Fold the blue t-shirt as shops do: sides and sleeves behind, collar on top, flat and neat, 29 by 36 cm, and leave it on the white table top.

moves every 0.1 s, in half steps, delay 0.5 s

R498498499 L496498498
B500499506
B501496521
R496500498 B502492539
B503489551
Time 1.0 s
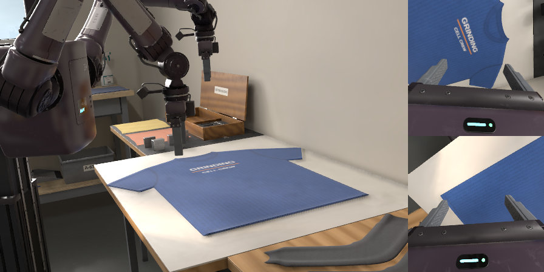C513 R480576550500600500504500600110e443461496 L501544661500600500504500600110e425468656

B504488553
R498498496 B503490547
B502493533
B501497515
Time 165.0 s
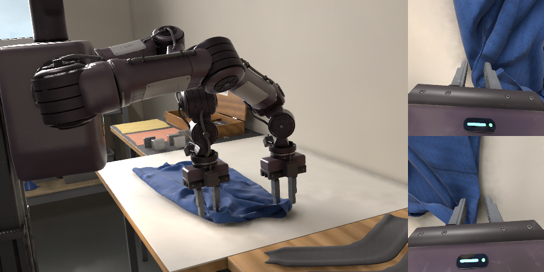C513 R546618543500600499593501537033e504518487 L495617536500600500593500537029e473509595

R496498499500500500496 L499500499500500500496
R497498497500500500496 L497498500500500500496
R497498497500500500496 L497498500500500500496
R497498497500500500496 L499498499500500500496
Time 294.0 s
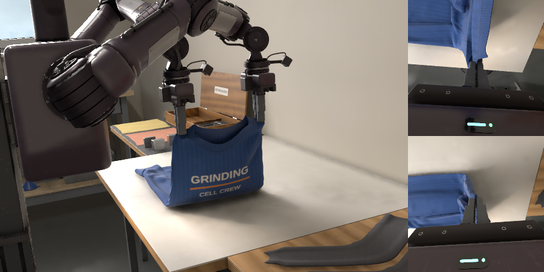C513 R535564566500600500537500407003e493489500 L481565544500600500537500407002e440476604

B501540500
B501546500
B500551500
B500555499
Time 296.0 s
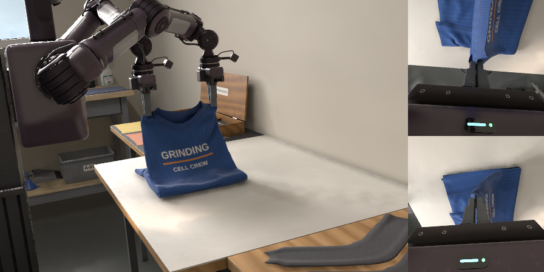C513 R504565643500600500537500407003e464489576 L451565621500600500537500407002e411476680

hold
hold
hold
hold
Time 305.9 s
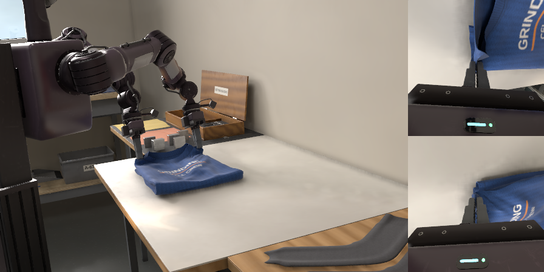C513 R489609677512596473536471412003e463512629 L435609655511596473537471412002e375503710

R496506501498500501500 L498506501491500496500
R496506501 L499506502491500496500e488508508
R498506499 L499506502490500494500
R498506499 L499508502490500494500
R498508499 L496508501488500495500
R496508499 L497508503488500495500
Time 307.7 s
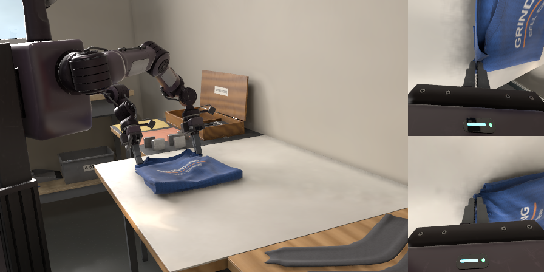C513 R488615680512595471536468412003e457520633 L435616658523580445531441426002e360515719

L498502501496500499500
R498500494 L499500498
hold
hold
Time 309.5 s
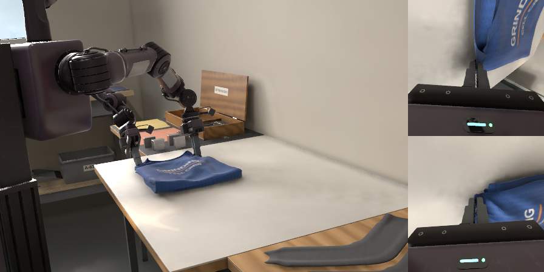C513 R487617682511596475537472411003e458521633 L434617660528570434527428435002e353523720

hold
R499498496500500500500
hold
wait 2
R499498496
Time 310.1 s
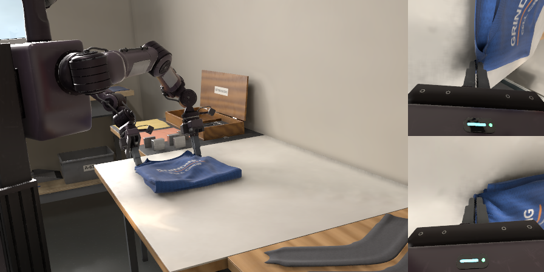C513 R487617682511596475537473411003e459521632 L434617661528570434527428436002e353523720

hold
hold
hold
hold
R498500494500500500519 L499498496500500500517
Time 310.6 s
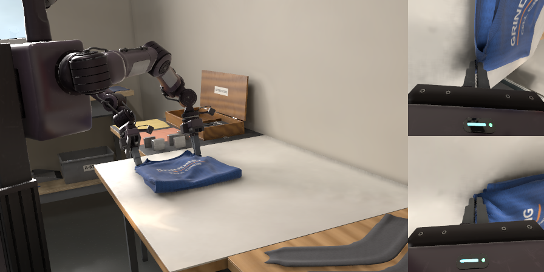C513 R487617682511596475537473411003e459521633 L434617660528570434527428436002e353523720

hold
L499496498
hold
L501496498
L499496498
R498502501505500503500 L497494503
R494504508510500506500 L494494508
R491502511512500505500 L493494512501502502500
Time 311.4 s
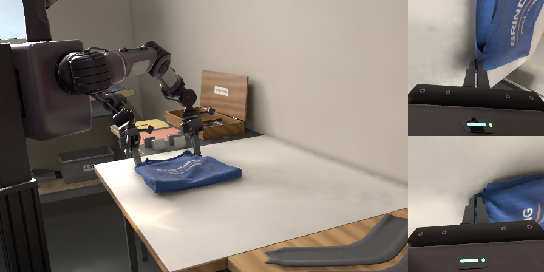C513 R487617683511596475537473411006e458521633 L434617660528570434527428436006e353523720

R489498513514500504500 L492494517502502501500
R488498518516500506500 L491492519505500503500
R489496520517502508500 L489492520507500502500e488498501
R491492519514500506500e518508489 L491490521507500504500e490500503
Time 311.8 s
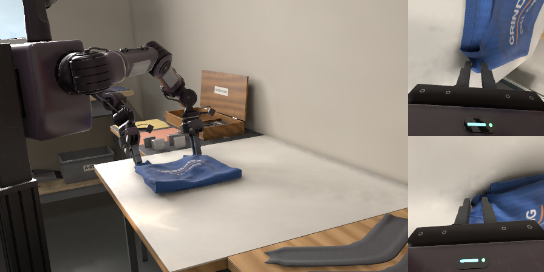C513 R487618684509597477537475411022e459521632 L433616661528570434527428436019e352522720

R490488517512500505500e512510492 L490488522510500506500
R492484515509500504500 L491480519512500505500
R494476514509500504500 L492476517514500504500
R496470514509500504500 L493472512514500504500
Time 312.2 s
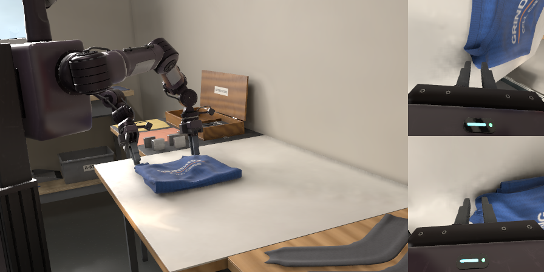C513 R484618688505599487538486409022e464518629 L431615666526572435527430434019e350520721

R496468509507500502500 L494470510514500506500
R497470503 L497470505514500506500
R500470500502500501500 L499472502512500505500
R502470499 L498472501512500505500
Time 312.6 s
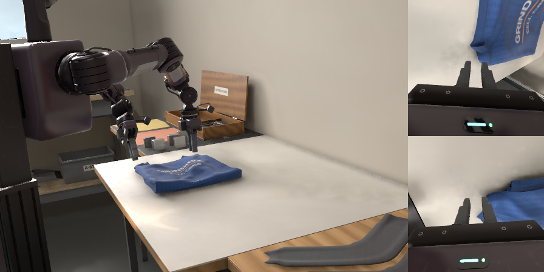C513 R483615693502600496538495408022e468518626 L429612671524577441530436429019e347518721

R501470498 L499472498512500505500
R501472498 L499474498512500505500
R501472498 L498476501510500506500
R501474498 L498476499509500504500
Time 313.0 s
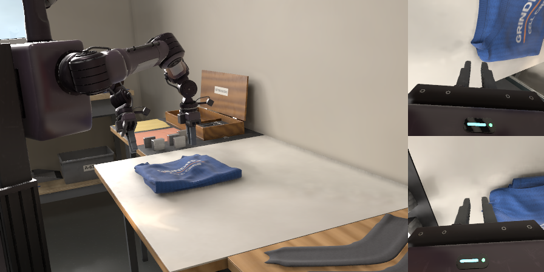C513 R482609695500600500538500408022e470515625 L428606673521583449532445423019e347512720

R503476497 L499478498509500504500
R503478497 L499480498507500504500
R501480498 L499482498507500504500
R501488498 L499490498
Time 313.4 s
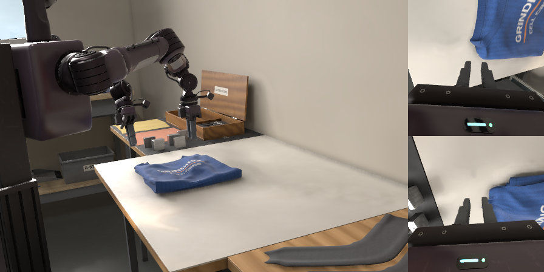C513 R483603696500600501538501408022e470511624 L428600674518588456534453419019e348507719

R501494496
L499498498
R499498496
R498496494500500500540 L501496498500500500540
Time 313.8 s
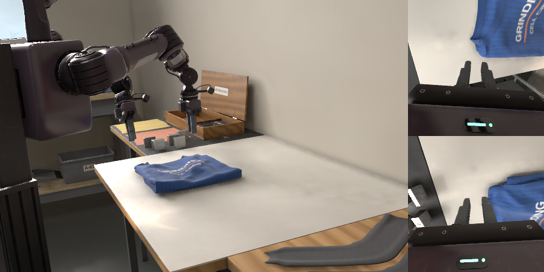C513 R484597696500600501538501408022e469509624 L428595674515591463535460416019e349503718

R501486487500500500540 L501486496500502500540
R502474479500500500540 L502474493500502500540
R504468470500500500540 L504466491500500500540
R503464468500500500540 L504464493500500500540
R505462465500500500540 L502462493500500500540
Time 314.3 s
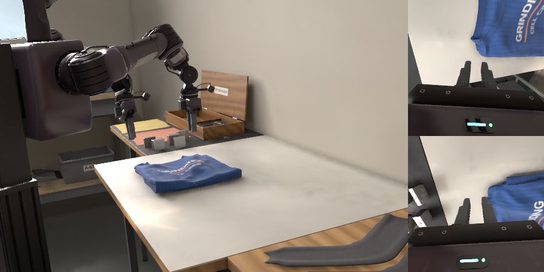C513 R484596696500600500538501408022e469508624 L428595674515592464536461415019e350502718

R504458463500500500540 L503460495500500500540e500478492
R506458461500500500540e508460471 L505458495500500500540
R506458457e506456469 L504458493502500499540
R506458455 L502460493502500499540
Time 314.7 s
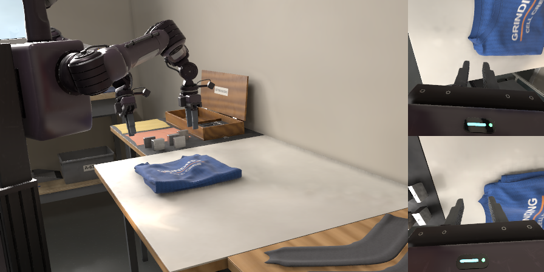C513 R484592693500600500539500408054e472504620 L429590673515592464535461415032e349500717

R505458453 L504462493500500500529
R505458453e504464463 L505464495
R507460450498500501500e500462463 L503466497
R506460446e503470460 L501468496498500499500
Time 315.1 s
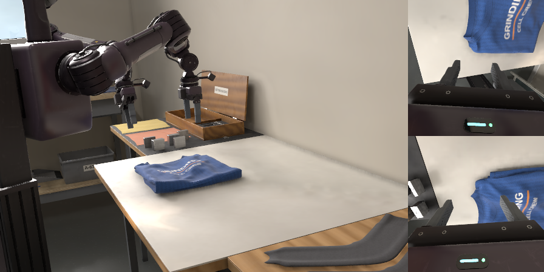C513 R486583686500600501539500408099e476496612 L430581673515592463535461415066e348496716

R506462446 L503468495
R506462446 L503468495498500499500
R506464446e496470457 L503472495
R506468448e492468458 L501474498
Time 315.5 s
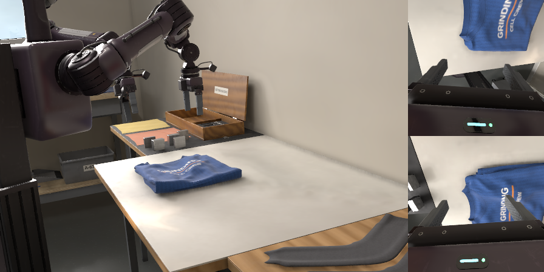C513 R487574676500600501539501408110e479488602 L430573672515592464535461415110e347492714

R504470449 L501476496498500499500
R504472449 L501478498
R505474451 L501482498
R506478455 L501484498498500501500
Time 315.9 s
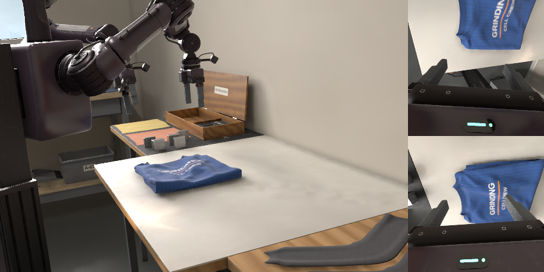C513 R488565665500600500539500408110e481482591 L431566671516591462534459415110e345490713

R505480457e493486467 L501488498
R503482460e486480471 L499490498498500499500
R503484466e489486476 L498490499
R498490480
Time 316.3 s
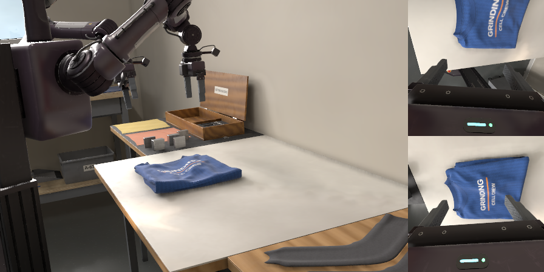C513 R490559654500600500539500408110e480477579 L432561671516591461534458416110e345489713

R498496492
hold
hold
hold
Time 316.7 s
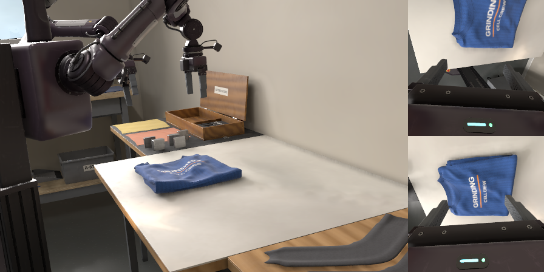C513 R491555644500600500539500408110e479474570 L432558671516590460534457417110e344489713

L497498497
R498498499
L497498497
hold
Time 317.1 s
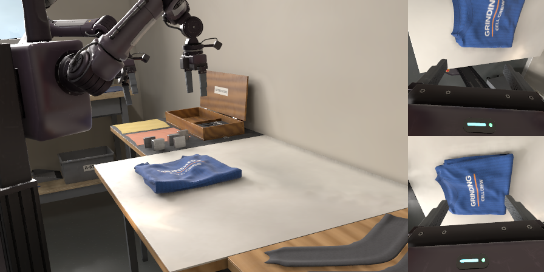C513 R491553642500600500539500408110e478473568 L432558671517590460534456417110e344489712

L498498499
R498498499
hold
hold
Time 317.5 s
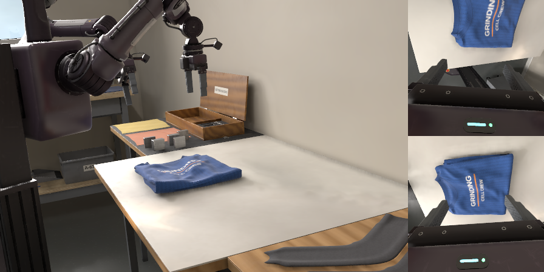C513 R491553642500600500539500408110e478473568 L432558671517590460534456417110e344488712

hold
hold
hold
hold
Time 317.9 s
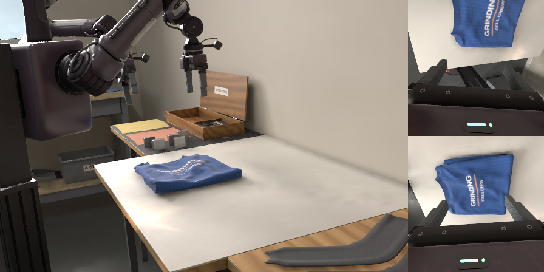C513 R491553642500600500539500408110e478473568 L432557671517590460534456417110e344488712

hold
hold
hold
hold
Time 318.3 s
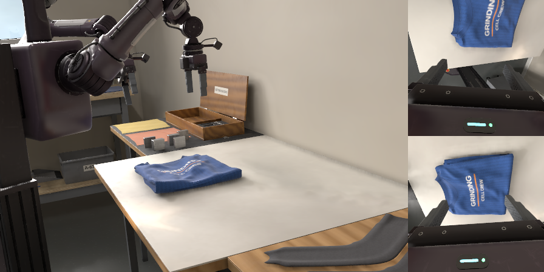C513 R491553642500600500539500408110e478473568 L432557671517590460534456417110e344488712

done
